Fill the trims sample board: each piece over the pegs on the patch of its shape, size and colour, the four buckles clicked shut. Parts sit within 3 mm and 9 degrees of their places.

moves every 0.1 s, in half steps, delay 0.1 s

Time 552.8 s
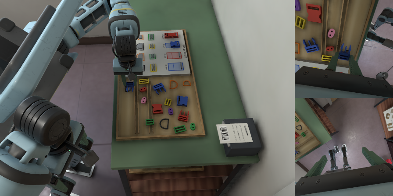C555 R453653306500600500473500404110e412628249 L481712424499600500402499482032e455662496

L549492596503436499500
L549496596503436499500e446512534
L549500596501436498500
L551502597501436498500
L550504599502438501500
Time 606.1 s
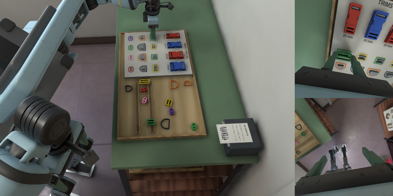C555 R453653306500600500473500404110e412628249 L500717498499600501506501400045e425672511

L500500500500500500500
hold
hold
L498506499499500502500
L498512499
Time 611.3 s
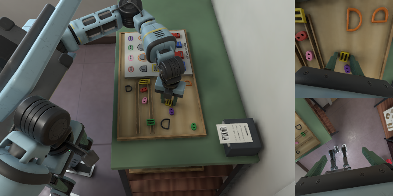C555 R453653306500600500473500404110e411627248 L517725401500600501596501474038e479661467

hold
hold
hold
L500498500
L500490500
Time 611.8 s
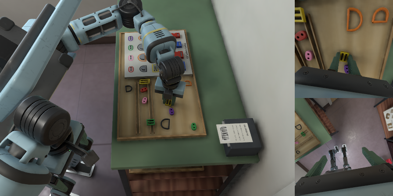C555 R453653306500600500473500404110e411627248 L517725401500600501597501475025e479661467

L499476502
L496462516500498500500
L493452537500496500500
L489458565500492500500e465482554
L482470589500490500500
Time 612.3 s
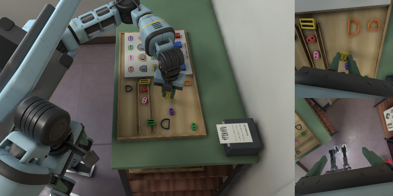C555 R453653306500600500473500404110e411627248 L516716409500600501597500478025e475657474

L481482599500490500500
L479488603500490500500
L480492601500490500500
L480496601502490501500
L480498601501490503500
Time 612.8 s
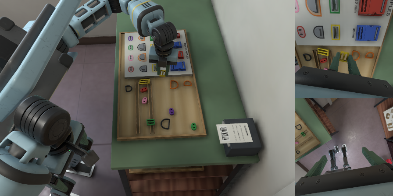C555 R453653306500600500473500404110e411627248 L510712436500600500599500487025e459661493

L481500604502490501500
L481502604500490500500
L480506601500490500500
L480508601500490500500
L481510599502490501500
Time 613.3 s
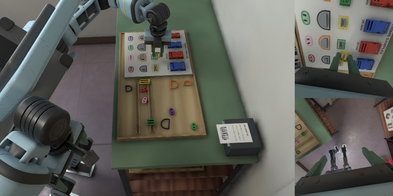C555 R453653306500600500473500404110e411627248 L505713463500600500600500496025e441667505

L481514590502490501500
L485516576502490501500
L491514552500490500500
L494510531500490500500
L497506514
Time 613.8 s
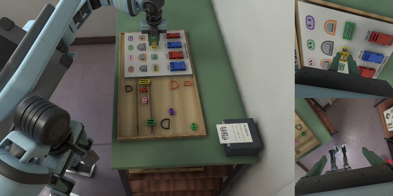C555 R453653306500600500473500404110e411627248 L501717481499600500600501506025e431670509

hold
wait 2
L503504499
L503510499
L501514498499500497500
L500514500
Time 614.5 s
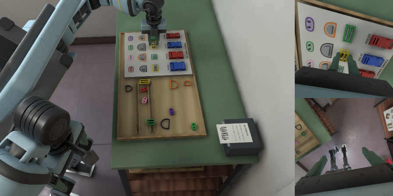C555 R453653306500600500473500404110e411627248 L501718481499600500600501506025e430670509

L499514502500500500500
L500512500
L501508498
L500504500500500500513
L500502500
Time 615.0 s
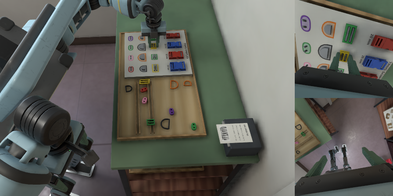C555 R453653306500600500473500404110e411627248 L501721481500600500600500506025e430670509

hold
hold
L500498500
L500488500
L499478497
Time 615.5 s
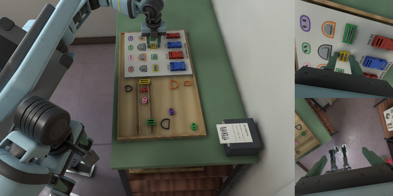C555 R453653306500600500473500404110e411627248 L501721481500600500600500506038e430670509

L499466481500506500500
L498458458500514500500
L498464426500528500500
L498476398500540500500
Re500502500 L497486383500546500500e558478475
